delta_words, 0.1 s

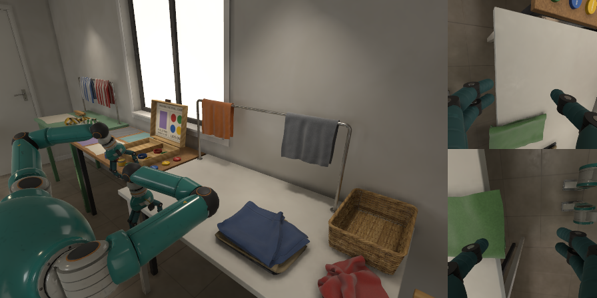R -298 620 794, 10 99 11, -66 14 -74, 95, tips 0 -57 145, 12 56 147, -12 55 146. L -464 513 1063, 27 91 32, 60 -42 68, 79, tips 0 49 145, 12 -48 146, -12 -48 146. Base. Camera 695, 0 36 93, 100 0 0

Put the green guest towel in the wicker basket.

R right 1 down 4 away 1 tipaway 3 tipright 3 close 5t500503500i500497500m500497500 L right 0 open 1t500501500i500500500m500500500
